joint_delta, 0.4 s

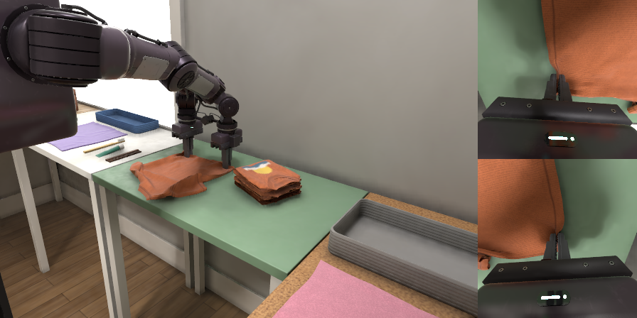R joints 82 -15 -146 19 -56 45 53, 642 -59 14, 0 0 -100, 100 0 0, 3. L joints 86 1 -126 38 -63 25 44, 626 115 14, -1 0 -100, -100 0 1, 4. Torso joints 734. Base. Camera -192 -777 482, 72 58 -38, 63 -78 2

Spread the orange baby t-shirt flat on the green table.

R502506530509488465492499 L503518513531512469511497 B500500500
